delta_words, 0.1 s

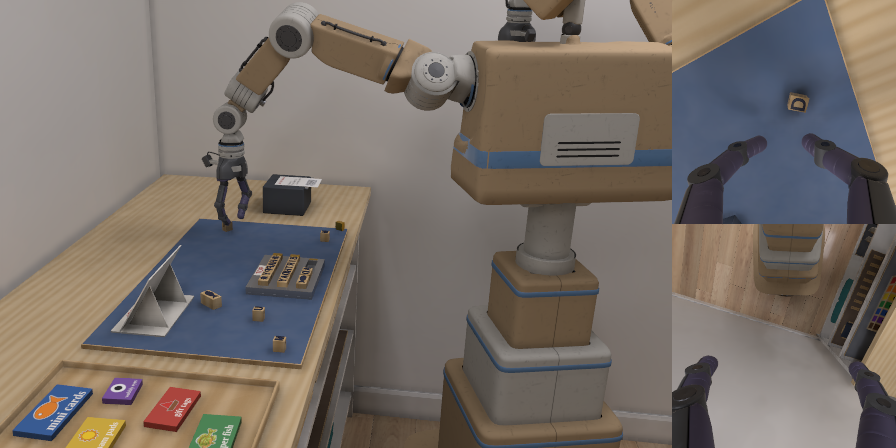R 447 278 1794, 0 100 0, -99 0 -13, 126, tips 0 -74 146, 0 74 147. L -228 572 1584, 1 100 -1, 51 0 86, 34, tips 0 26 146, 0 -25 146. Base. Camera 629, 1 35 94, 100 -2 0

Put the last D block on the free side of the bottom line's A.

R right 0 tipaway 0i500500500 L left 18 down 1 away 29 tipaway 1 cw 11 open 1t500500500i500500500
